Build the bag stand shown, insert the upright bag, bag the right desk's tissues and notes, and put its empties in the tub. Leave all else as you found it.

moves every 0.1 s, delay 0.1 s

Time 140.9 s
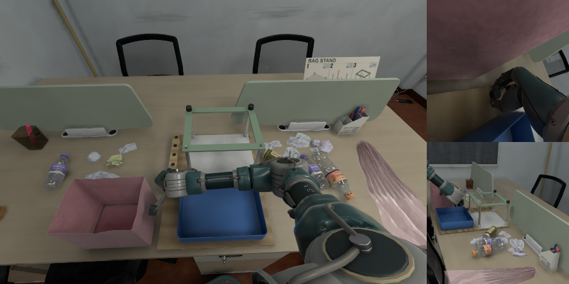C550 R454675334511598514421500561021t515528625i524563625m506564626r490540566l479539560e550610311 E476549

Rt500504499i500499500m500497499
Rt501509498m500496498r500500498l500500498
R500499499t501507499m500497499r500500497
R500493499i499499499l501500497
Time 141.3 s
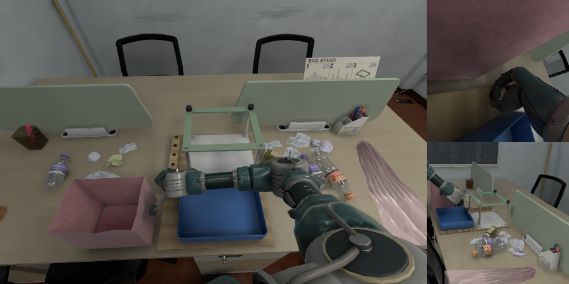C550 R454675334511598514421500561020t515528624i524563626m506563625r490540565l478539559e550610311 E476549

R499487499t500505499i499498499m500497499r500500497
R499482499l500501498
R500481499
R500484499
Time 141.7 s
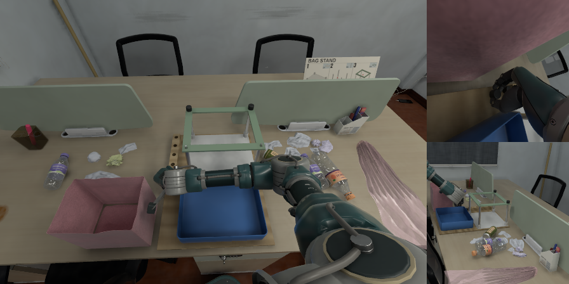C550 R454670334511598514421500561020t515528624i524563625m507563625r491540562l479540556e550609312 E476549

R499489499r499501499l500500499
R499495499
hold
Rm500496499
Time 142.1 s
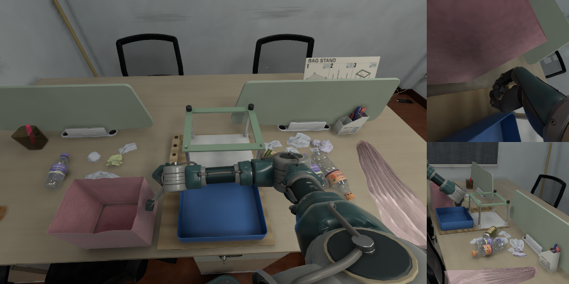C550 R454666334511598514421500561020t515528624i524563625m507563625r490541561l478540555e551607313 E476549

hold
Rt500506499r500500499l501500499
hold
hold
R501491498r500501499
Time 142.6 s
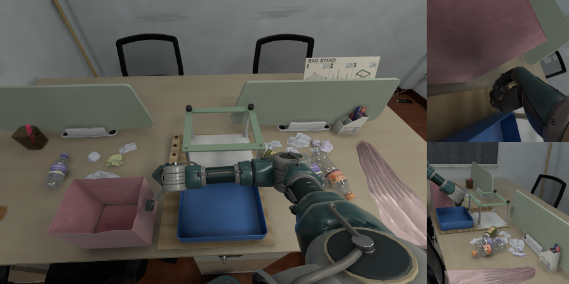C550 R454666334511598514421500561020t515528624i524563625m507563626r490541560l479540554e551607313 E476549

R504481498
R513471498500499500500
R523467497500498500500e526479507
R534465497500497500500
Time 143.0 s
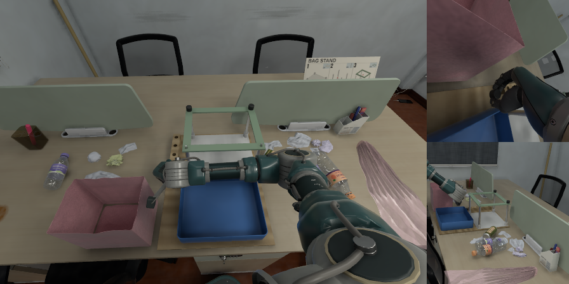C550 R459656334510598514420500560020t515528625i524563625m507563626r490542559l479540554e557603314 E476549

R541466496500496500500
R545467496500496499500
R546468496500496499500
R546469497500496500500
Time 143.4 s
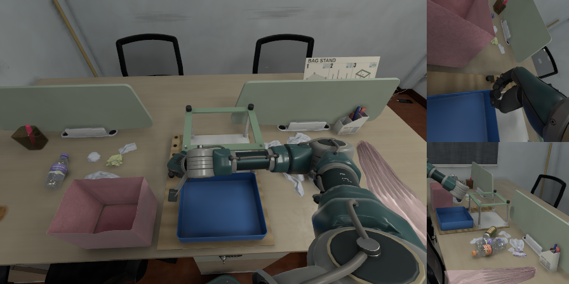C550 R474644333510598515417500556020t515528625i524563625m507563626r490542559l479540554e570594314 E476549

R547470500499495500500
R548472504499495499500
R548475508500495499500
R549478511500495500500
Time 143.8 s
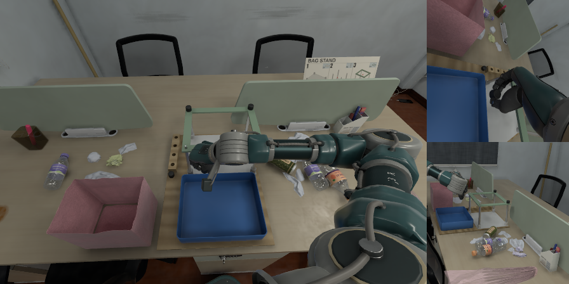C550 R493633334509598515414500551020t515528625i524563625m507563626r490542559l479540554e589580307 E476549

R549479514500494500500
R549481517500494500500
R549484519500494500500
R549486522500494499500
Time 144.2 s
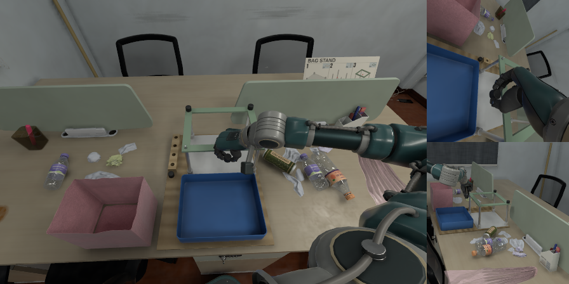C550 R513625340507598516410500543020t515528625i524563625m507563626r490542559l479540554e605564294 E476549

R548487524500494499500
R544489524500494500500
R540491522500494500500
R532493518500495500500
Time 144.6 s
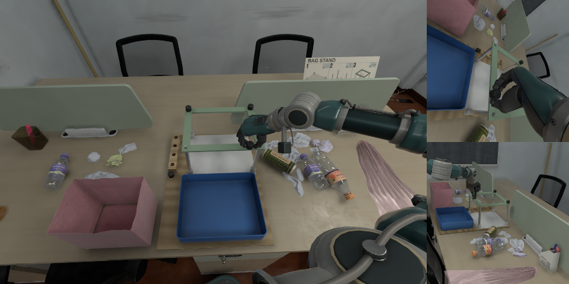C550 R534620351506598516406500535020t515528625i524563625m507563626r490542559l479540554e612553282 E476549

R525495514500496499500
R517497509500497499500
R511498505
hold
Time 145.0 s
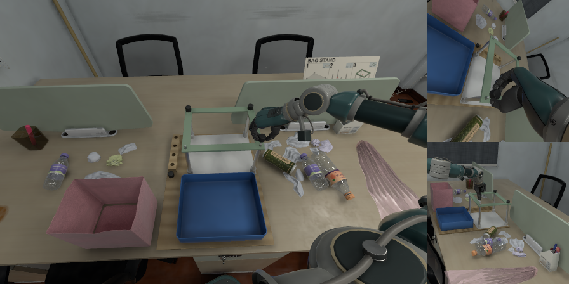C550 R541618356505598516405500531020t515528625i524563625m507563626r490542559l479540554e612552281 E476549

R501499499
hold
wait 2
R499505499
R498511499
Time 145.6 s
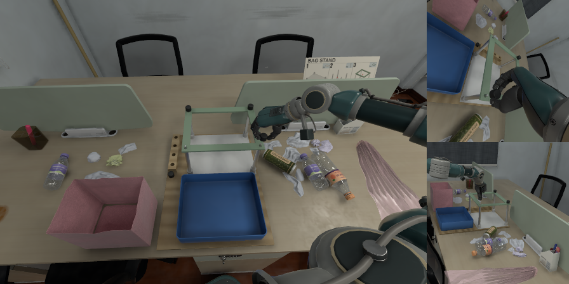C550 R542618356506598516405500531020t515528625i524563625m507563626r490542559l479540554e612552280 E476549

R498514499
R499513500
R499510499
R499507499
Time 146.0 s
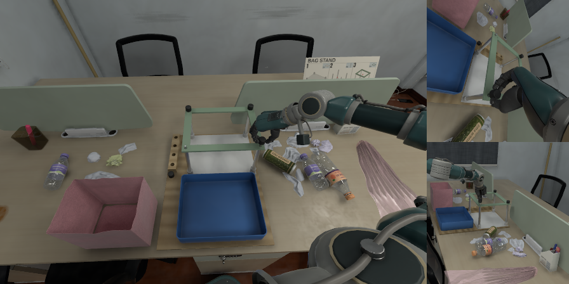C550 R542624357506599516405500531020t515528625i524563625m507563626r490542559l479540554e612553282 E476549

R499504498
R499504499
R499504499
R499505499
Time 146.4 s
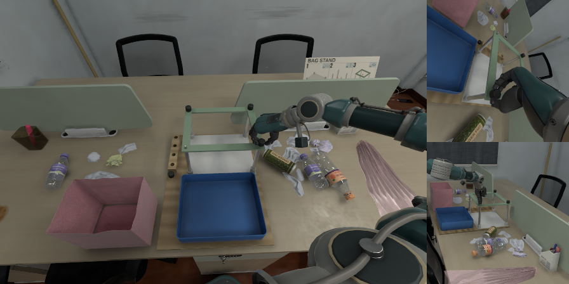C550 R542626357506598516405500531020t515528625i524563625m507563626r490542559l479540554e611554282 E476549

hold
hold
hold
Rt499505499m499497499
Rt500502500i500499500m500499500
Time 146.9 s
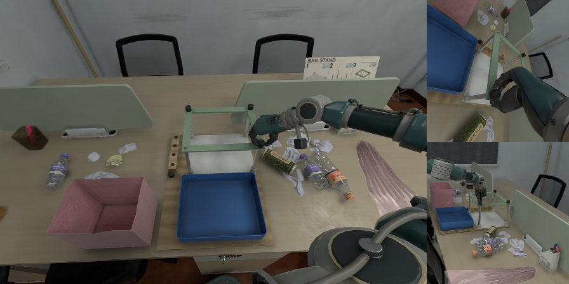C550 R542627357506598516405500531020t515528625i524563625m507563626r490542559l479540554e611554283 E476549

Rt500499500i500501500m500501500
Rt500499500i500502500
Rt500498500i500503500m500502500
Rt500498500i500503500m500503500
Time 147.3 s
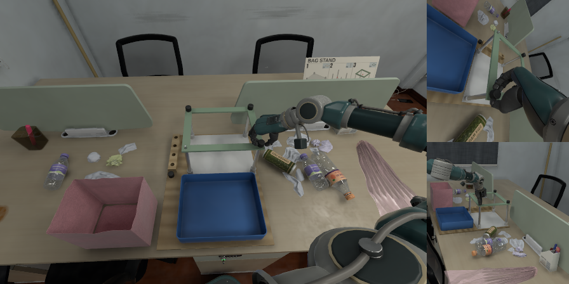C550 R542627357506598516405500531023t515527625i524564625m507564626r490542559l479540554e611554283 E476549

Rt500495500i500506500m500507500r500500501l500500501
Rt500497500m500505500r500500502l500499502
Rl500499504
Rr500500502l500499504
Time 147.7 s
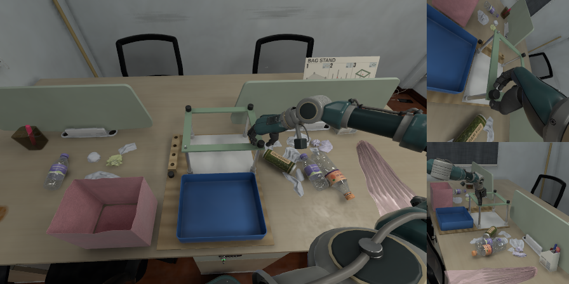C550 R542627357506598516405500531032t515523625i524570625m507570626r490542561l478539555e611554283 E476549

R499498498r500500502l500500503
R499494498r500500502
R499489498r500500502l501500501
R499487499r500500502
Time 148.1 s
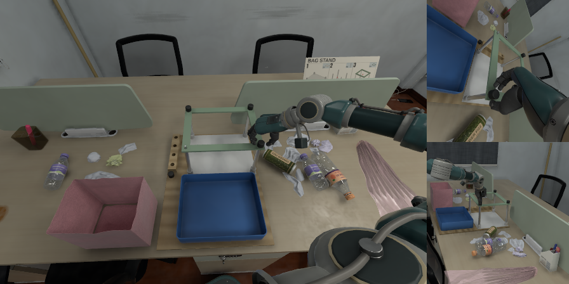C550 R542626357506598516405500531033t515523625i524570625m507570626r490542563l478539559e611554282 E476549

R499488499499500501500t500504499i500497500m500496499r500499503
R499491499498500501500t500506499i500495500m500494499
R498494499497499501500t500506500i500495500m500494500
Ri500495500m500495500
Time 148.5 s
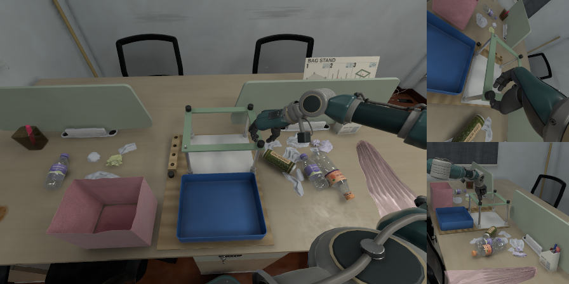C550 R542622357505599515405500531025t515527624i524567625m507566625r490541566l479539559e612553282 E476549

R499500499t500503500i500495500m500495500
R500505499t500504500i500495500m500494500
R500510498t500504500i500495500m500495500
R499512499t500504500i500495500m500495500
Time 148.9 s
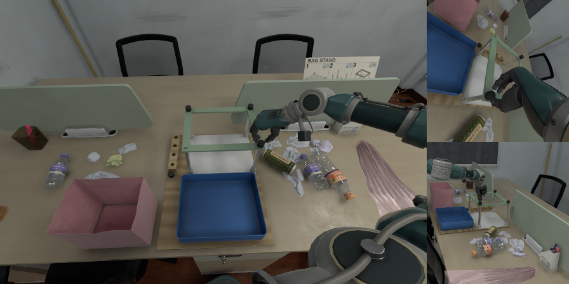C550 R542623357504599513405500530014t515531624i524561625m507560626r490541566l479539559e611554283 E476549

R499511499t500504500i500495500m500494500
R499512498t500505500i500494500
R500514497t500506500i500494500m500497501
R501514498t500509499i500495500m500497501
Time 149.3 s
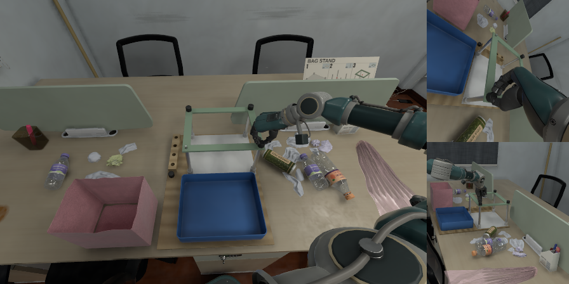C549 R542625358504599515405499530007t514532625i524555626m506553624r490541566l479539559e611555284 E476549

Rt501509499
R501514498498500500500t502509499
R500514498i499497499m500503502
R500514498t503509497i499495498m500500501r500500499
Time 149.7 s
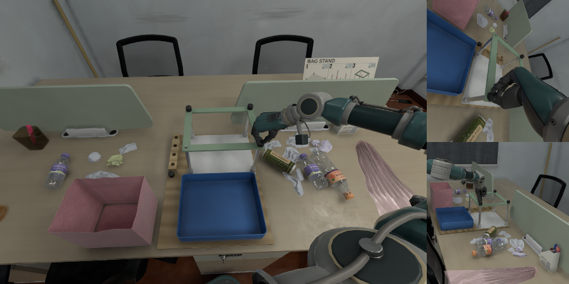C549 R542625358504599515405499530001t512535625i524553626m506550624r490541566l479539559e611555285 E476549

R500511498t504513496i498492498m500497500r500500497l500500498
R500504499t504511497m500498500l501500497
R499495499r500500497
R499485499t504511497i498493498m500499500r500500497l501501497
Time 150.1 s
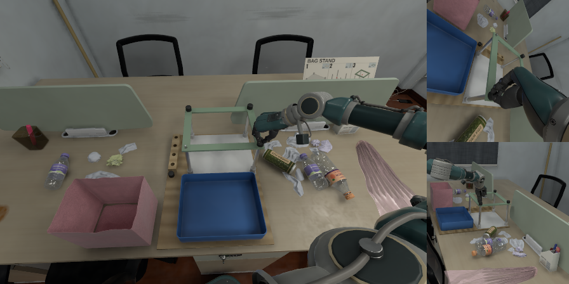C550 R542625357504599514405500530000t512538625i524551626m506548624r490541564l479539557e611554284 E476549

R498479499t503508497i499495498r500500497
R498481498t502508497i499498499r500500497l500500498
R499488497t502509497r500500497l500500498
Rl500500498
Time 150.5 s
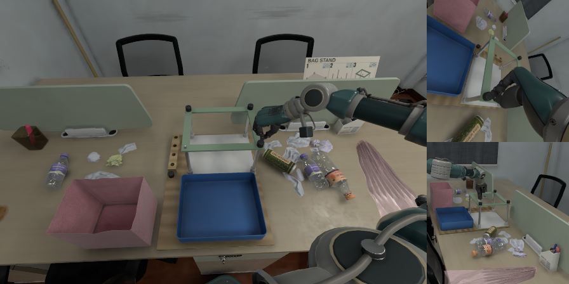C550 R542618357504599513405500530000t514540624i523546624m506549625r490540560l479539554e612553282 E476549

Rr500501497l500501498
R499500499
Rt502508498i500501500l500501499
Rt502505499i501504501m500499500r499501500
R494499496t502502499m500502500r499501501l500501501
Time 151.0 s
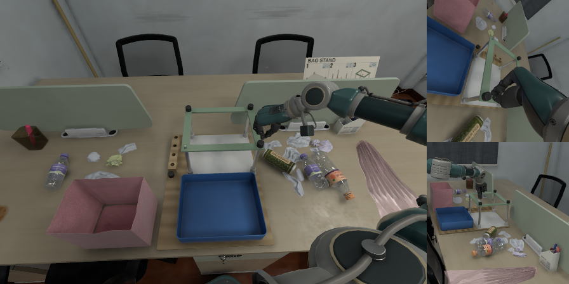C550 R542618357504599513405500530000t513540624i522546624m506550625r490541557l479541552e612553282 E476549

R485499493501500500500t501493500i502512502m500511501r500499502l500500502
R472500488501499499500t501485500i503521501m500514500r500499506l500499504
R460500483502498499500t501483500i501522500m500519500r500499504
R451501479i500516499m500513500r500500503
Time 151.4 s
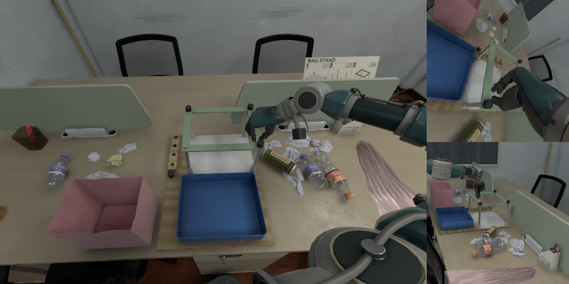C550 R534618354505599514404500529015t515531624i524559627m506561625r490541561l478540555e611554283 E476549

R446502478502499500500i499508499r500500502l500500502
R444505478502498500500r500500502e485520526
R443507480502498500500r500500502e480521530
R443510481502499500500r500500502l501500502
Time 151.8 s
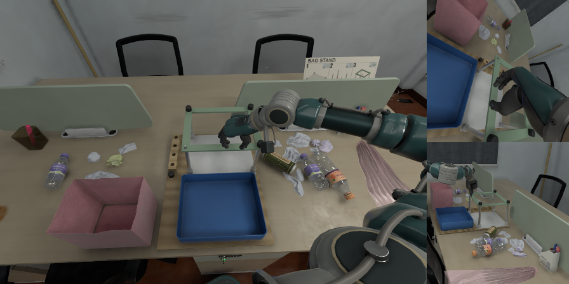C550 R513619346505598517404500527034t515522624i524571625m506571625r490541564l478540557e606561292 E476549

R444514482502499500500r500500502
R445517484
R446520486501499500500l500499501
R446524488501499500500
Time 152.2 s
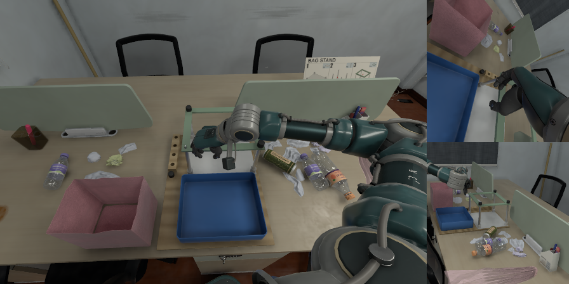C550 R491625340505598519403500526035t515522624i524571625m506571625r490541566l479540559e594572306 E476549

R447526491502499500500
R448528496502499500500
R450530501503498500500e453525516
R454531510505496499500e456521512
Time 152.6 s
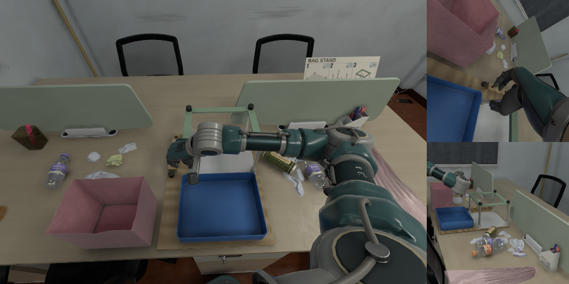C550 R470636337505598520403500524035t515522624i524571625m506571625r490541566l478539560e575586315 E476549

R460532520507495499500e460517509
R469535526508494499500e467516504
R477536527508494499500
R486536521506495499500
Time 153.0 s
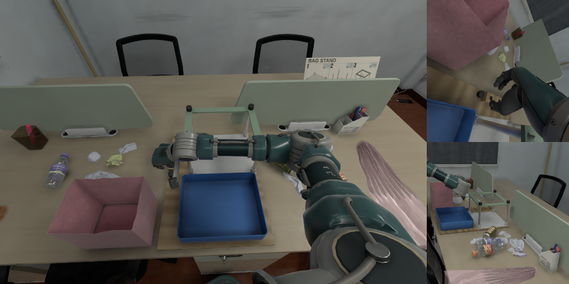C550 R455650346505595529401500517035t515522624i524571625m506571625r490541566l478539560e559593319 E476549

R492533513
R497526506502499500500
R499517502
R500509500
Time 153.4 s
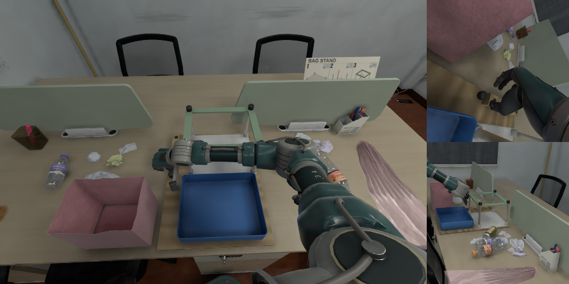C550 R452662351505594533401500514035t515522624i524571625m506571625r490541566l478539560e552599318 E476549

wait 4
R500500499
hold
R500500500
R500500500
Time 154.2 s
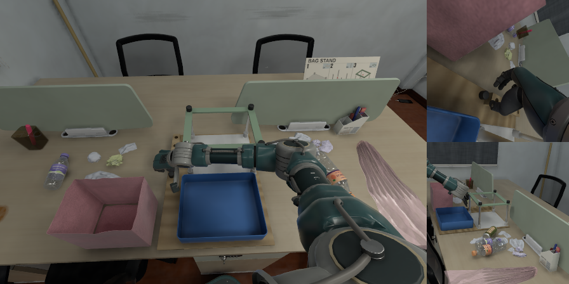C550 R452664351505594534401500514035t515522624i524571625m506571625r490541566l478539560e552600318 E476549

hold
hold
R500508499
R499517500
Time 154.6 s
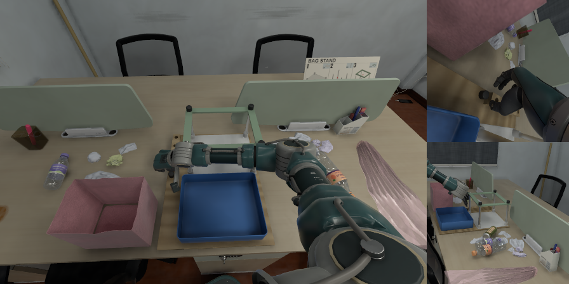C550 R452664352505594534401500514035t515522624i524571625m506571625r490541566l478539560e552600318 E476549

R499521501
R499519501500499500500
R500517499
R500514499
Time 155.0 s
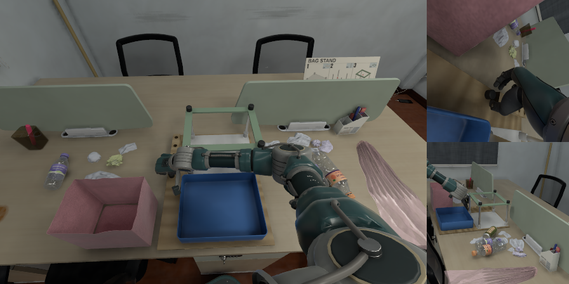C550 R452673352505594533401500513035t515522624i524571625m506571625r490541566l478539560e550602316 E476549

R499508498
hold
hold
R500499499t500502500i500497500m500498500
Rt500505500i500495500m500495500
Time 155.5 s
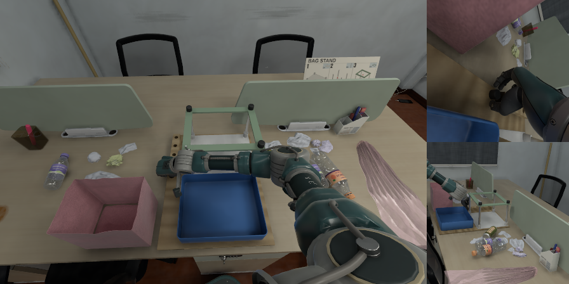C550 R452676352505594534401500513035t515522624i524571625m506571625r490541566l478539560e549604315 E476549

Ri500495500
Rt500504500i500495500m500495500
Rt500503500i500495500m500495500
Rt500503500i500495500m500495500
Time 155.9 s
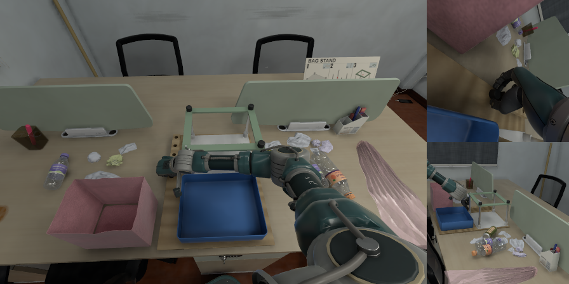C550 R452675352505594534401500513025t515526624i524566625m506567625r490541566l478539560e549604315 E476549

Rt500504500i500494500m500501500
Rt500502499i500498499m500498499
Rt501505499i499497499m500496499r500500498l501501498
Rm500496499r500500497
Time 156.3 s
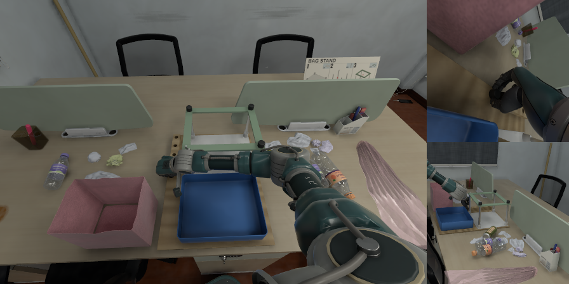C550 R452675352504594534401500513022t515528624i524563626m507566626r490541566l478539560e550604315 E476549

R500499499t501503500l501500497
R500494499r500500497l500500498
R500487499t501504499r500500497l500500498
R500481499l500500498
